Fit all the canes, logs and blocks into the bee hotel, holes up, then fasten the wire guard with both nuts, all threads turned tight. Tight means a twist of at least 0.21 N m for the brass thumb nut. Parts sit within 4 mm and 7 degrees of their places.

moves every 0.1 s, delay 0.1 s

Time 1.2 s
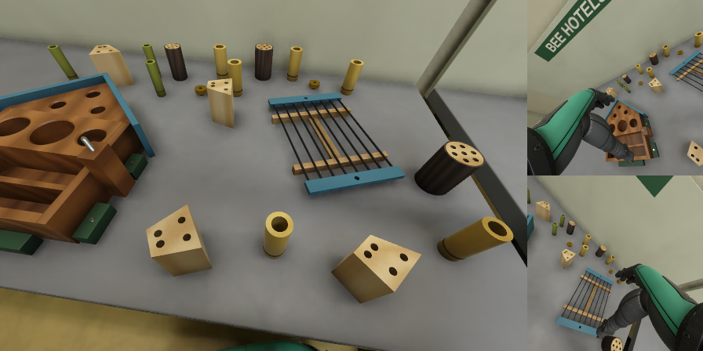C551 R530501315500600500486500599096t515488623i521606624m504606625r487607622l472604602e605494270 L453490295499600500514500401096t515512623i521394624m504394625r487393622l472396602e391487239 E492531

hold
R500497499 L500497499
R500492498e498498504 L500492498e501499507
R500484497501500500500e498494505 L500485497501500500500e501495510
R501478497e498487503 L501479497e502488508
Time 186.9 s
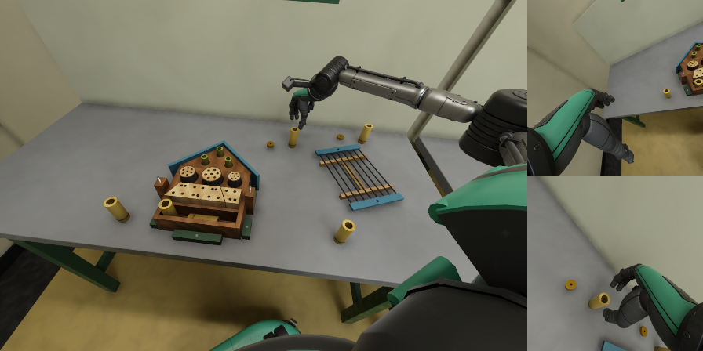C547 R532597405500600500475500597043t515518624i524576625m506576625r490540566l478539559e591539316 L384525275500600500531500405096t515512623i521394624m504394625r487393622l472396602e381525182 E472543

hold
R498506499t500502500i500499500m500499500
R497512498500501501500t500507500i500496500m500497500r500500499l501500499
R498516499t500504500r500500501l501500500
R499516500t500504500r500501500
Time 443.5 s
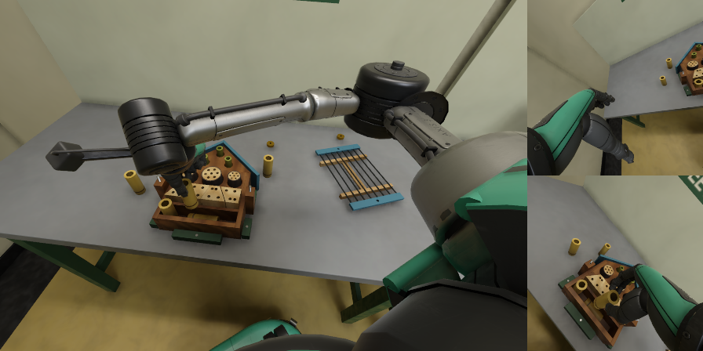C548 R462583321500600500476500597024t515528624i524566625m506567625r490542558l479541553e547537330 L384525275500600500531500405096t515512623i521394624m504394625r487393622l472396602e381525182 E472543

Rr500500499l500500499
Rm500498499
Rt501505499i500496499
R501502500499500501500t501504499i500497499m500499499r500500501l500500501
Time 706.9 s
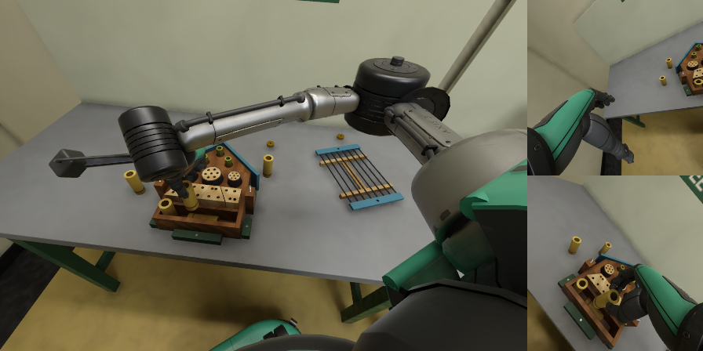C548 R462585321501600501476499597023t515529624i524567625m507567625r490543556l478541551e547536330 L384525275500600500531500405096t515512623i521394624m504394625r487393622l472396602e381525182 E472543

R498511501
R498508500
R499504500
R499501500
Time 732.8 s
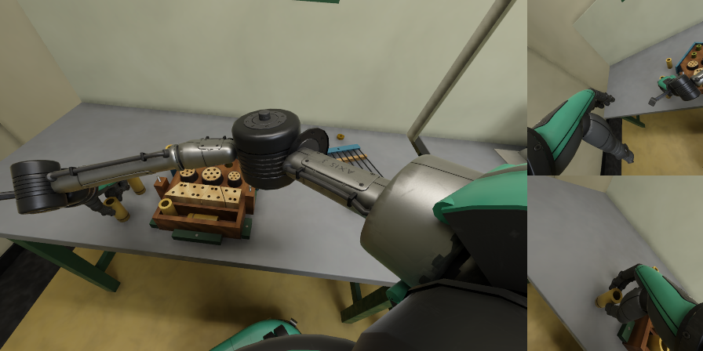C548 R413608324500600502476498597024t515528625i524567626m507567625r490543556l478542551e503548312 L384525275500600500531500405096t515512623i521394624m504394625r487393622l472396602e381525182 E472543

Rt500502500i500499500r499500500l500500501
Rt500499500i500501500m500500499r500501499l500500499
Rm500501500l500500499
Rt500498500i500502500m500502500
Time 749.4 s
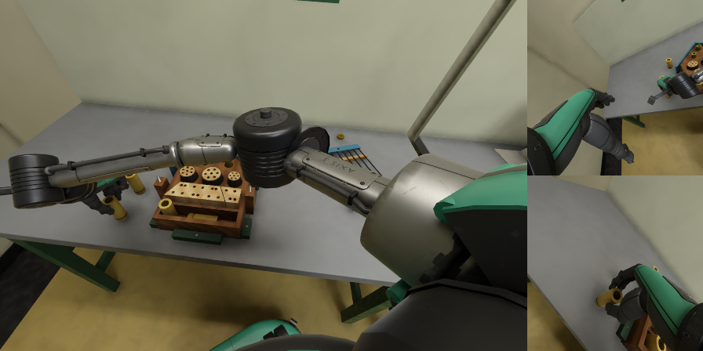C548 R413607324501600499476501597023t515528624i524566625m507566625r490543556l478541551e503548312 L384525275500600500531500405096t515512623i521394624m504394625r487393622l472396602e381525182 E472543

R500503500
R500502500
hold
hold
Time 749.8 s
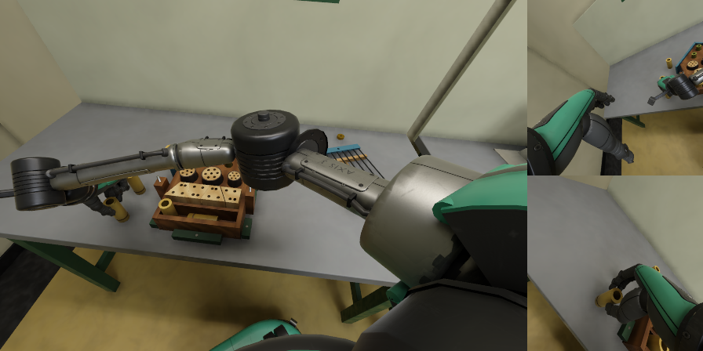C548 R413609324502600500476501597023t515528624i524566625m507566625r490543556l478541551e503549312 L384525275500600500531500405096t515512623i521394624m504394625r487393622l472396602e381525182 E472543

Rt501507498i499495499m500498499
Rt500502500i500498500m500499500
Rt500499500i500501500m500501500
Rt500499500i500501500m500501500
Rt500498500i500502500m500502500
Rt500498500i500503500m500503500
Rt500494500i500506500m500506500r500499501l500499501
Rt500489500i500511500m500511500r500500503l501497503
Rt500489500r500499504l500498505
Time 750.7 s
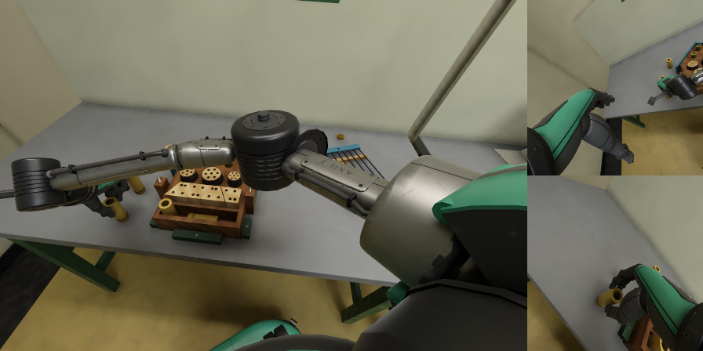C548 R413609324502600499476501597031t515524624i524571625m507571625r490543556l478541551e503549311 L384525275500600500531500405096t515512623i521394624m504394625r487393622l472396602e381525182 E472543

Rr500498507
Ri499502500
Rr500499504l500501503
Rr500500502
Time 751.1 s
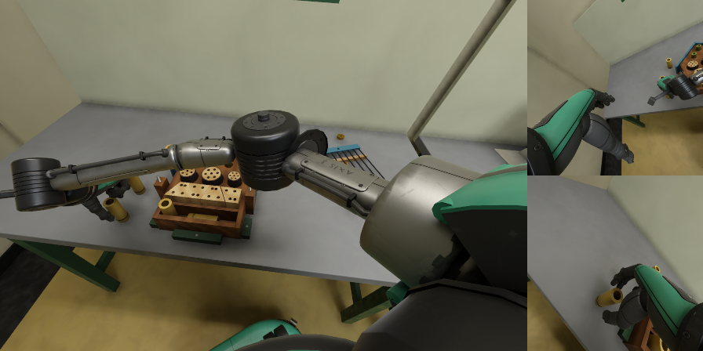C548 R413609324502600499476501597051t515514624i524580625m507580625r490540563l478539556e503549311 L384525275500600500531500405096t515512623i521394624m504394625r487393622l472396602e381525182 E472543

Rr500500502l500500503
hold
Rl501500501
Rl501500501
R500498500
R500492500
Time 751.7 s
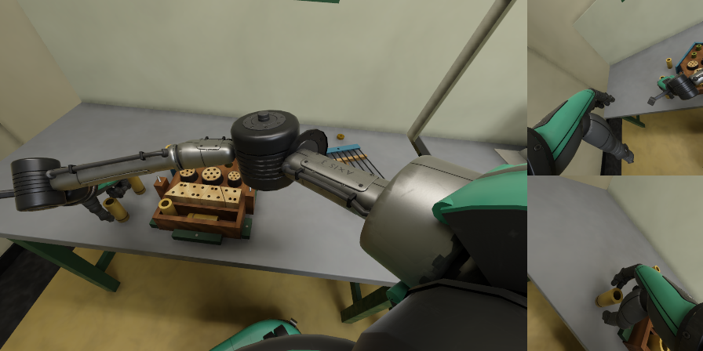C548 R413609324502600499476501597051t515513624i523580625m507580625r490540566l479539559e503549311 L384525275500600500531500405096t515512623i521394624m504394625r487393622l472396602e381525182 E472543

R500483500
R500469500
R500458500
R500456500e500478505
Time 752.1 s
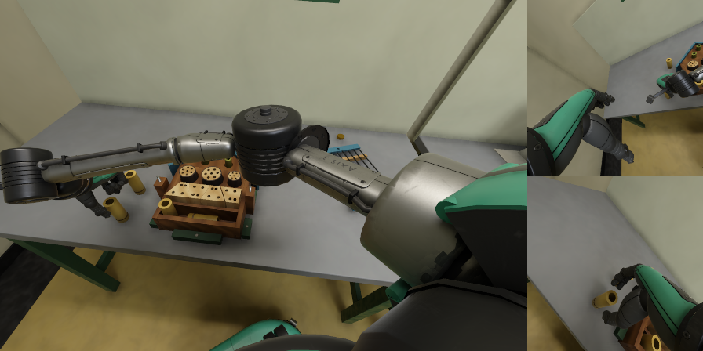C548 R413602324502600499476501597051t515513624i523580625m507580625r490540566l479539560e503546312 L384525275500600500531500405096t515512623i521394624m504394625r487393622l472396602e381525182 E472543

R500461500500500501500
R501472500
R501483500
R500492500
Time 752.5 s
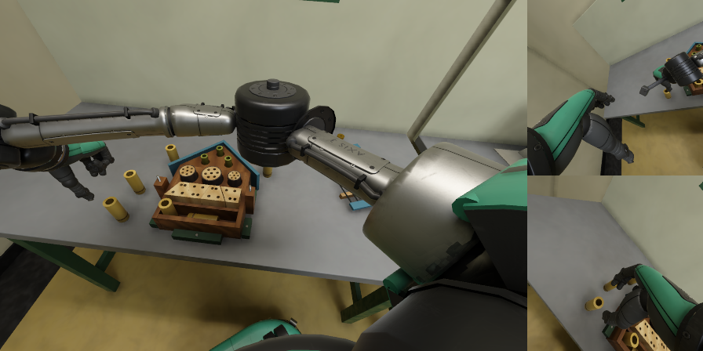C548 R413587324501600500476500597051t515513624i523580625m507580625r490540566l479539560e503539314 L384525275500600500531500405096t515512623i521394624m504394625r487393622l472396602e381525182 E472543

hold
hold
hold
R500507500t500501500
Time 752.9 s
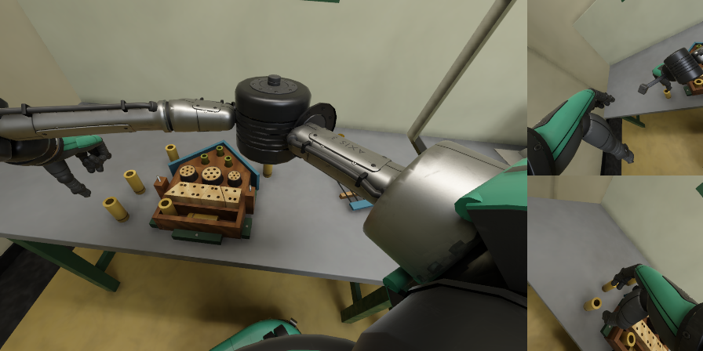C548 R413585324501600500476501597051t515513624i523580625m507580625r490540566l479539560e503538314 L384525275500600500531500405096t515512623i521394624m504394625r487393622l472396602e381525182 E472543

R500515501501500501500t500505500i500498500m500498500r500500499l500500499
R500524501t500502500r499500500l500499500
R500528501t500502500i500499500m500499500
R500523500t500506499i500497500m500497500r500500499l500500499
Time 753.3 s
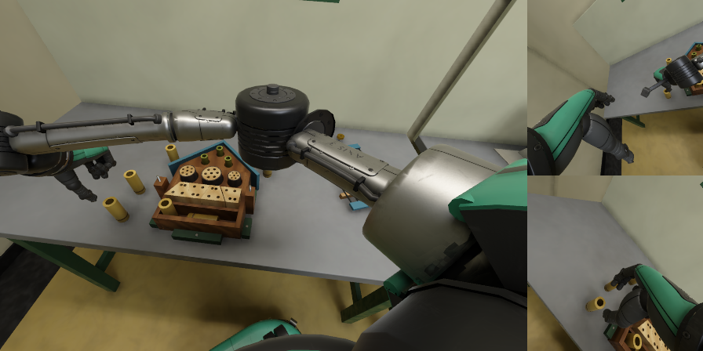C548 R412592325500600500476500597047t515516624i523579625m507578625r490540566l479539559e503541314 L384525275500600500531500405096t515512623i521394624m504394625r487393622l472396602e381525182 E472543

R500513499t500501500i500499500m500500501r501500500l500501500
R501506499t500505500i500497500m500498500r500500499l500500499
R501503500t500498500i500499500r500500501l500500501
hold
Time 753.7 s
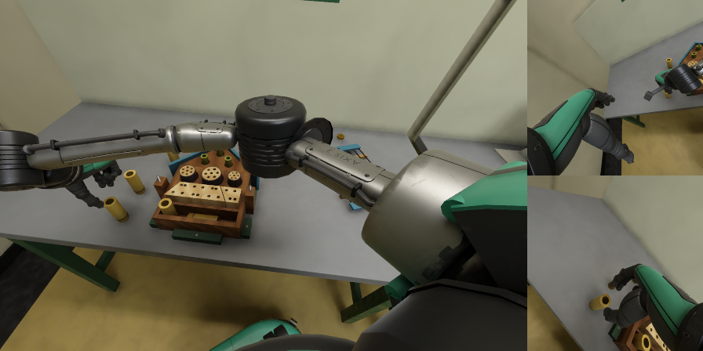C548 R413597324500600500476500597042t515520624i523576625m507577625r490540565l478539559e504544314 L384525275500600500531500405096t515512623i521394624m504394625r487393622l472396602e381525182 E472543

hold
R500500500
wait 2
R500505499t500502500i500499500
R500511499t500507500i500497500m500498500r500500498l501500499
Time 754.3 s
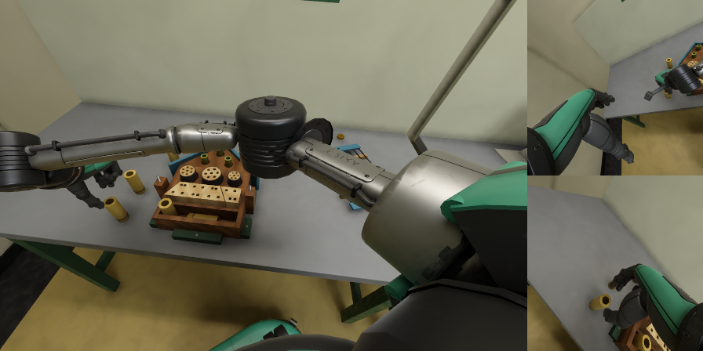C548 R413597325500600500476499597043t515517624i523576625m507576625r490540566l478539560e504544314 L384525275500600500531500405096t515512623i521394624m504394625r487393622l472396602e381525182 E472543

R500516499t500504500i500496500m500496500r499500500l501500500e499504498
R500516500t500503500i500498500m500498500r500500499l500500499
R500513500i500498500r500500501l500500501
R500509499
